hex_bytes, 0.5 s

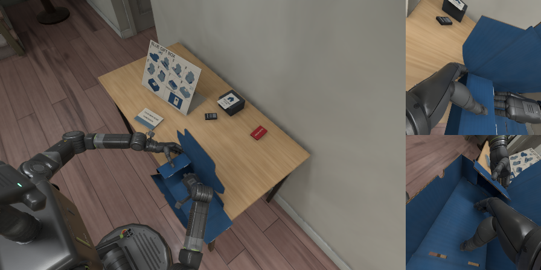R -76 1076 411, 2 100 4, -51 -3 86, 96, tips 15 -11 123, 21 106 124, 4 107 125, -13 107 122, -28 104 102. L -125 1014 544, 65 38 -66, -59 -30 -75, 96, tips 18 10 123, 21 -105 124, 4 -106 126, -12 -107 121, -28 -104 102. Base. Camera 1091, -1 83 56, 100 1 0

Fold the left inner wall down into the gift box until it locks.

8E878C5F66A58CDA6A0007FB7ED7FF8008008008008008008008008008008008007FE7F580780080080015B80D8067FC8048158068008008008008008008008008007FE7FE7FD
